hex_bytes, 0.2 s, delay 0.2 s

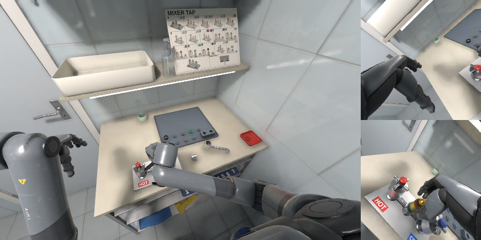R -123 567 326, -2 100 3, -55 -4 83, 41, tips 17 18 123, 26 75 125, 6 76 124, -13 40 67. L -368 409 249, 0 100 0, 26 0 -96, 96, tips 17 13 122, 29 -106 123, 6 -107 125, -18 -107 121. Base. Camera 682, 0 68 73, 100 0 0

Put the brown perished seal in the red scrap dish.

8008008008008008009907FF8208007FF7E08008007F1801800800800800800800800800800000800800800800800800800800800800800800800800800
